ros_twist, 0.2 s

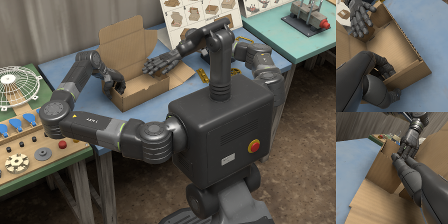R 542 -123 7, -16 48 -86, -1 87 49, 30, tips 55 103 75, 27 143 97, 4 154 102, -17 145 98, -40 124 83. L 536 116 33, -1 8 -100, -9 99 8, 26, tips 15 -28 123, 21 -69 125, 5 -69 125, -12 -70 122, -28 -67 110. Base. Camera -655 684 1211, 59 -41 -69, -55 -84 3

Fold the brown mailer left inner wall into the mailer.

right_twist: {linear: {x: 0.000, y: 0.000, z: 0.000}, angular: {x: 0.00, y: 0.00, z: 0.00}}
right_gripper: {position: 0.031}
right_thumb: {thumb_x: -0.009, thumb_y: -0.001, thumb_z: -0.003}
right_index: {index_x: 0.000, index_y: 0.000, index_z: 0.000}
right_middle: {middle_x: 0.000, middle_y: 0.000, middle_z: 0.000}
right_ring: {ring_x: 0.001, ring_y: 0.002, ring_z: -0.007}
right_little: {little_x: 0.000, little_y: -0.006, little_z: 0.008}
left_twist: {linear: {x: -0.002, y: -0.001, z: -0.029}, angular: {x: 0.42, y: 0.03, z: 0.00}}
left_gripper: {position: 0.010}
left_thumb: {thumb_x: 0.000, thumb_y: -0.010, thumb_z: -0.006}
left_index: {index_x: 0.000, index_y: 0.000, index_z: 0.000}
left_middle: {middle_x: 0.000, middle_y: 0.000, middle_z: 0.000}
left_ring: {ring_x: 0.000, ring_y: 0.000, ring_z: 0.000}
left_little: {little_x: 0.000, little_y: 0.000, little_z: 0.000}
cmd_vel: {linear: {x: 0.000, y: 0.000}, angular: {z: 0.00}}
